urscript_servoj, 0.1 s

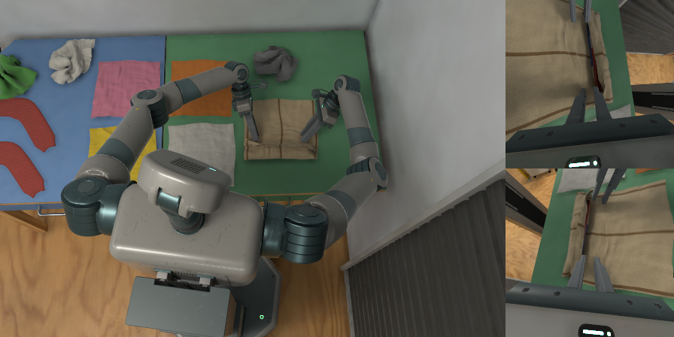R joints 39 31 -39 65 76 -102 -74, 558 -267 854, -39 42 -82, 92 13 -37, 20. L joints 58 3 -82 51 99 -82 -36, 537 -84 853, -51 -33 -79, -81 -11 57, 19. Torso joints 877. Base. Camera -131 -153 2357, 34 4 -94, 13 -99 1
servoj([0.6762, 0.5401, -0.6724, 1.1397, 1.3267, -1.7822, -1.2990]) # right
rq_move(214) # right
servoj([1.0104, 0.0489, -1.4391, 0.8831, 1.7222, -1.4270, -0.6293]) # left
rq_move(218) # left
set_torso([0.877])
set_base([0.000, 0.000, 0.0000])

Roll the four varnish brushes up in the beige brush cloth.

servoj([0.7063, 0.5258, -0.6755, 1.1060, 1.3255, -1.7945, -1.3066]) # right
rq_move(204) # right
servoj([1.0271, 0.0345, -1.4292, 0.8402, 1.7296, -1.4495, -0.6521]) # left
rq_move(206) # left
